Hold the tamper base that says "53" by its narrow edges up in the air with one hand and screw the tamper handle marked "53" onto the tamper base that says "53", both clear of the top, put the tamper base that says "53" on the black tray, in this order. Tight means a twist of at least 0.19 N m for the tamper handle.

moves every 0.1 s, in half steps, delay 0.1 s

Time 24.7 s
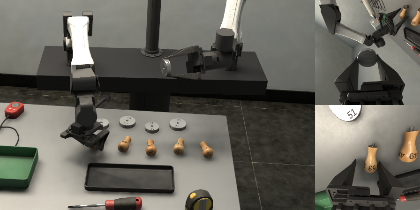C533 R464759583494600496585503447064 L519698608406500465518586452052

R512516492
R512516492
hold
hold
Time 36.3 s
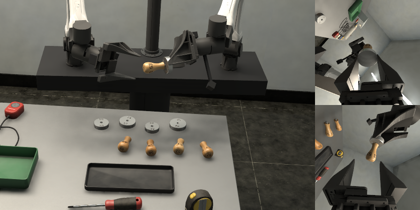C533 R498700606587506451517403518072 L520697611406501467526440424052

R507476557453438504500 L498464506547508522500
R510482560455438503500 L498462506548510524500
R512490564462436504500 L496456505548510526500
R515496563466440503500 L498454504549510527500
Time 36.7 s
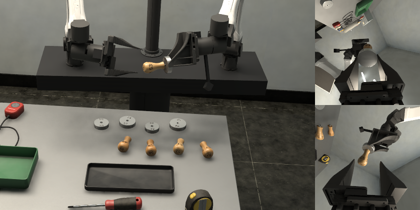C533 R499697613596500473511408538072 L520698613405501470528464411052

R512496555471448503500 L498456506549510527500
R508498544452460506500 L498454506549510527500
R504500532417476507500 L498454506548510526500
R502500522378488508500 L498452506548510526500
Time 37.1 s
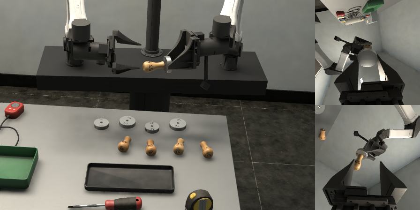C533 R501697620600500496502417556072 L520699615404501472528497404052

R500492515344494505500 L498452506546510526500
R500484515323496504500 L498450504543510527500
R501492513314498505500 L498450504544510525500
R501502507314500505500 L498452504544510525500
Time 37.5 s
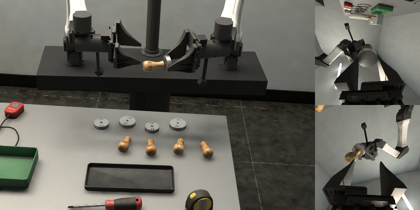C533 R501695622600499498501470596072 L520699617403500475525526407052

R500508500312502504500 L500452504545508523500
R500506496310504503500 L502456505545508521500
R499498493306504502500 L504460506549506518500
R499490491304504503500 L504464506550506516500
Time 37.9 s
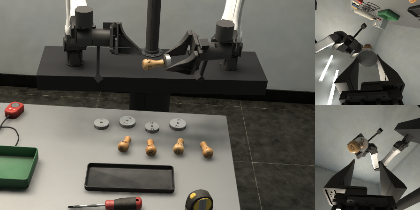C533 R501698624600500499501545589072 L520699619403500477520551416052

R499482491304504503500 L502466505551506517500
R501478492304502503500 L501468507554508516500
R500478494302502502500 L501472507556508517500
R499486497324500502500 L502474510556508517500
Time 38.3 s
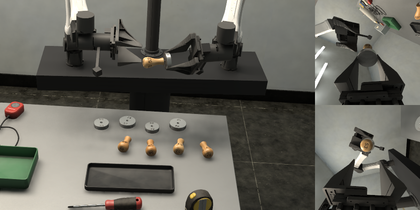C533 R500698623600500499500591541072 L520698620402500478516569430052

R496502498367500501500 L505480513556508517500
R496510500 L505482515557506515500
R494506504446502499500 L506482516557506515500
L506484518558506516500
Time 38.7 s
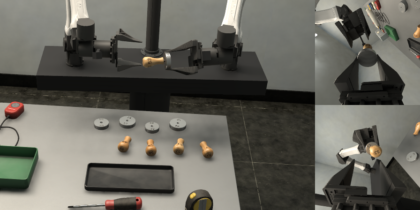C533 R500698622600501499499598483072 L520699622402501480510589455052

R498498506 L508486518561508515500
L508490518563508515500
L508492518563508515500
L505490519563508515500
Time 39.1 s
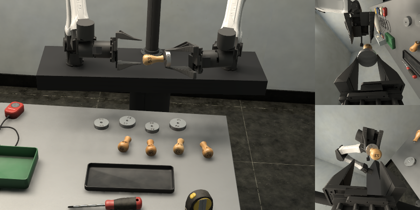C533 R500697622600500499500597475072 L521698624402501482505597477052

L502488522561508515500
L499486523557508513500
L496486524553510513500
L494486524546510510500
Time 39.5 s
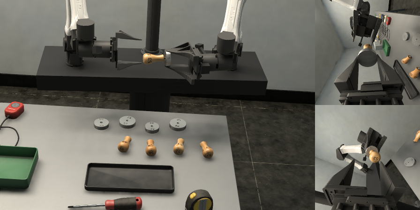C533 R500697622600500499500597475072 L521698626401501485500600505052

L496488520537510509500
L495490517525508508500
L496490516
L496492514507506505500
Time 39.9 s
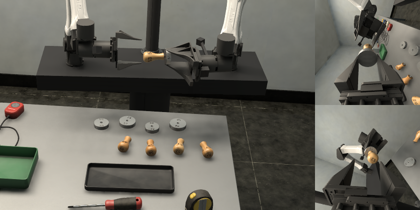C533 R500697622600500499500597475072 L520698627401500487497597523052

L496494514
hold
hold
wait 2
R510506491494500500500
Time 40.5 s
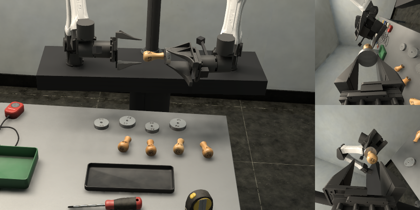C533 R500697622600500499500597475072 L520698628401500487496597526052

R525502482490500498484
R540508478
R552506474
R552500478490502498500
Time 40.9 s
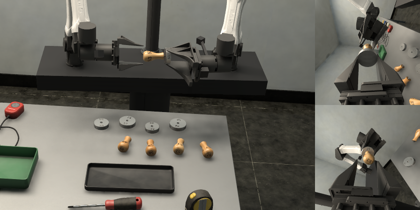C533 R503700622600500500500597476056 L520698628401500487496597526052

R544500482492504499500
R531498487
hold
R510492487
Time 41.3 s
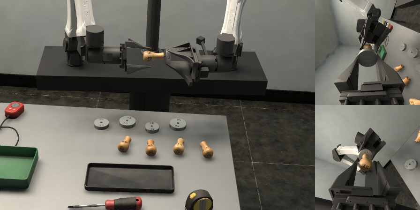C533 R509702621600501500499597476056 L520698628401500487496597526052

hold
hold
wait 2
R506490490494502498475
hold
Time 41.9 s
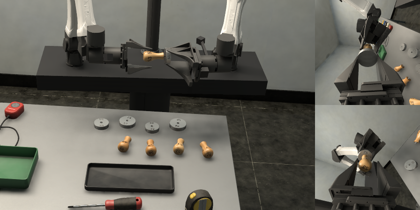C533 R509702620600501499499597476056 L520698628401500487496597526052

hold
hold
R506498490522502498494 L497490512471504501500
R506496490566500497500 L498488510428504496500
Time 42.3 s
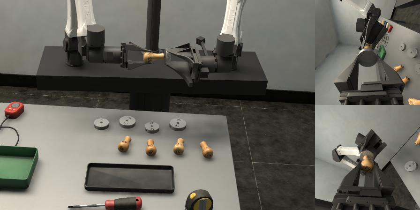C533 R509701620600500499500597474033 L520698628401500487496596526052

R506494492610500496500 L498486510380500491500
R506488492647498496500 L498482510341498486500
R505480493668498496500 L497472512318498480500
R503474493678500498500 L497464512302500476500
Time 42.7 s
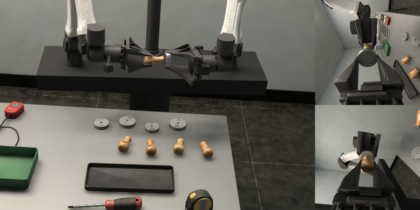C533 R509703620600500500500599514034 L520700627401500484501600491052

R499480493686502501500 L495466511297502472500
R496492494696502503500 L494474510298502470500
R492504494701506506500 L492480510298504470500
R487510495705508507500 L491484511298504470500
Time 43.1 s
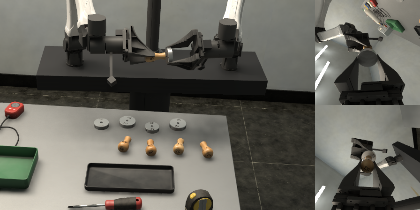C533 R511699620600500504497564577033 L521697627402499482513560421052

R487514490703508507500 L494484510299502473500
R487514484701510506500 L495482507298500475500
R485512479701512506500 L498476504298498476500
R483506473697514506500 L499464502293498477500
